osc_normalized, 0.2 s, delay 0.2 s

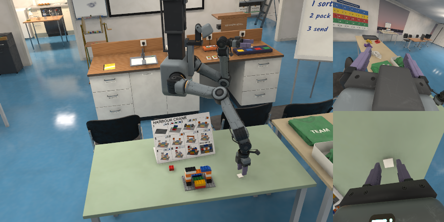R 540 -538 807, 1 1 -100, 55 -84 0, 44. L 521 128 1423, 99 -15 2, -16 -99 3, 94. Base. Camera 516 -1904 2014, -27 82 -50, 96 28 -6

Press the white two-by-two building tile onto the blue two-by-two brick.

[-0.002, -0.001, 0.001, -0.001, 0.002, 0.006, 0.07, 0.000, 0.000, 0.000, 0.000, 0.000, 0.000, -1.00, -0.004, -0.002, 0.000]
